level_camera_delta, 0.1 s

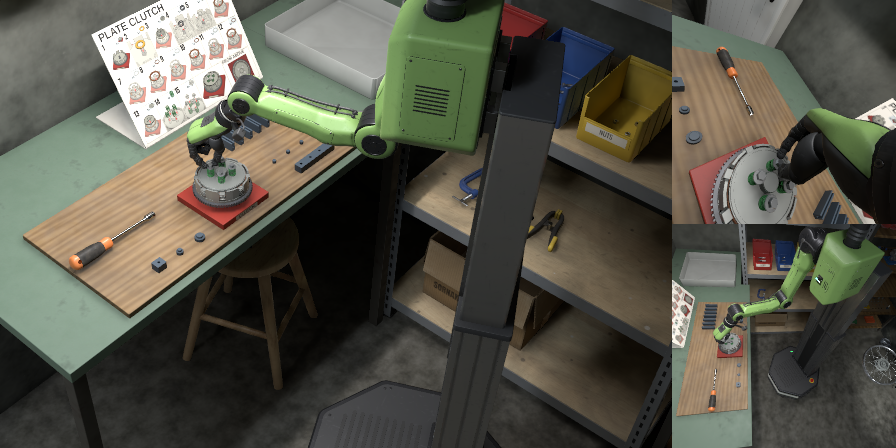R -234 1343 1605, 8 99 9, -99 6 16, 0, tips 9 37 124, 20 58 125, 6 45 76, -10 41 68. Base. Camera 2317, 3 69 73, 100 -4 0

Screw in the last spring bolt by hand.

R501501500500500500505t501495500i500506500m500500499r500500500 B500500500
